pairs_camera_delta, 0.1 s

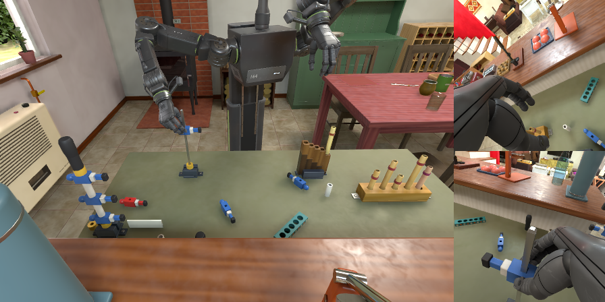R -156 -80 856, 54 69 48, -4 59 -81, 16, tips 13 23 105, 20 51 106, 6 52 105, -9 36 47, -18 35 43. L 269 -241 701, 3 82 58, -32 -54 78, 45, tips 13 -11 104, 20 -68 105, 5 -68 105, -8 -34 56, -18 -33 50. Base. Camera 643, -3 -82 -58

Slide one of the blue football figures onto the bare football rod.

R: position x=+0 y=+44 z=+32 rotation rx=+0.0 ry=-0.1 rz=+0.2 grip=-15 thumb thumb_x=+3 thumb_y=+20 thumb_z=-6 index index_x=-2 index_y=-10 index_z=-3 middle middle_x=-1 middle_y=-7 middle_z=-3 ring ring_x=+0 ring_y=+0 ring_z=+0 little little_x=+0 little_y=+0 little_z=+0 | L: rotation rx=+0.0 ry=+0.0 rz=+0.0 grip=+1 thumb thumb_x=+0 thumb_y=+0 thumb_z=+0 index index_x=+0 index_y=+0 index_z=+0 middle middle_x=+0 middle_y=+0 middle_z=+0 ring ring_x=+0 ring_y=+0 ring_z=+0 little little_x=+0 little_y=+0 little_z=+0
